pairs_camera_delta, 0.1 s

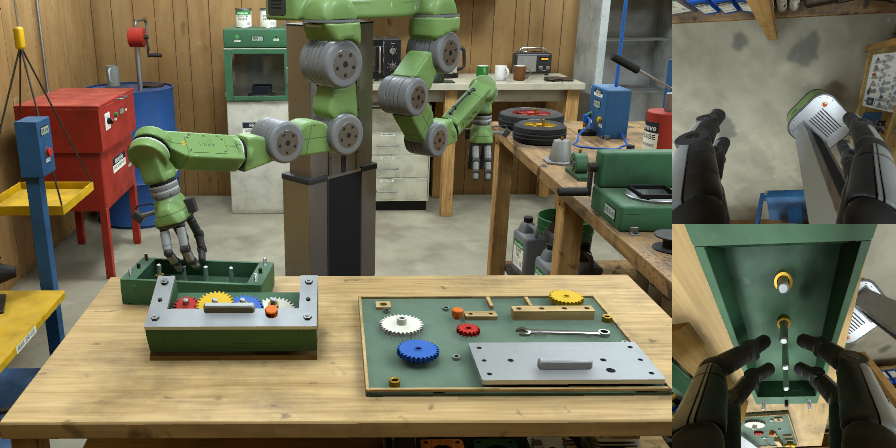R -310 80 1565, 27 93 26, 12 -30 95, 28, tips 18 -22 147, 18 22 147, -18 19 146, -18 -19 146. L 448 -166 2301, 0 95 31, -6 31 -95, 126, tips 18 74 147, 18 -74 147, -18 -74 147, -18 74 147. Base. Camera 1498, 0 -95 -31

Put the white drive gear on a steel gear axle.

R: position x=+24 y=-21 z=-17 rotation rx=+0.6 ry=-0.1 rz=+0.4 grip=-1 thumb thumb_x=+0 thumb_y=+0 thumb_z=+0 index index_x=+0 index_y=+0 index_z=+0 middle middle_x=+0 middle_y=+2 middle_z=+1 ring ring_x=+0 ring_y=-2 ring_z=+1 | L: position x=+0 y=+0 z=+0 rotation rx=+0.0 ry=+0.0 rz=+0.1 | base forward=+0 left=+0 turn_left=+0.0
